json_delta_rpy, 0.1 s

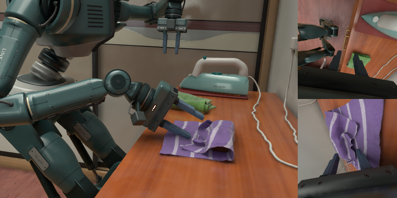R 465 -224 758, 86 23 -46, -47 -1 -88, 49. L 306 239 897, 2 -17 -99, 100 4 1, 35. Base. Camera 546 -934 993, -26 94 -24, 96 27 4

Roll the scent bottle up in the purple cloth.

{"right": {"position": {"x": -4.9, "y": -0.1, "z": 6.8}, "rotation": {"roll": -0.6, "pitch": 3.9, "yaw": 0.0}, "grip": 0.72}}
